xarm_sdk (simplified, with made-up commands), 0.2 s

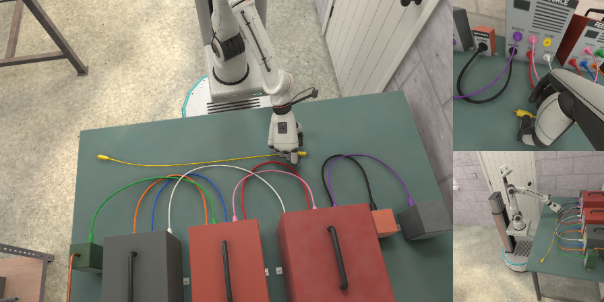R 560 200 827, 13 35 -93, 94 -33 0, 18, tips 24 38 154, 24 95 157, 9 61 105, -14 57 94, -30 55 84. Base. Camera 1034 -56 2021, -40 -1 -92, 13 99 -7
arm.set_servo_cartesian([560.5, 199.6, 827.1, 179.9, -22.1, 70.8])
arm.set_gripper_position(115)
arm.move_thumb(24.0, 38.3, 154.2)
arm.move_index(24.2, 94.7, 156.6)
arm.move_middle(8.8, 61.3, 105.1)
arm.move_ring(-13.9, 56.6, 93.9)
arm.move_little(-30.1, 55.3, 84.5)
base.move(0.0, 0.0, 0.0)

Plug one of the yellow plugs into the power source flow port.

arm.set_servo_cartesian([561.3, 206.0, 815.5, 180.1, -24.0, 68.5])
arm.set_gripper_position(57)
arm.move_thumb(23.9, 43.7, 155.1)
arm.move_index(24.7, 88.7, 156.6)
arm.move_middle(8.7, 61.4, 105.3)
arm.move_ring(-13.9, 56.6, 93.8)
arm.move_little(-29.8, 55.2, 84.3)
base.move(0.1, 0.0, 0.0)
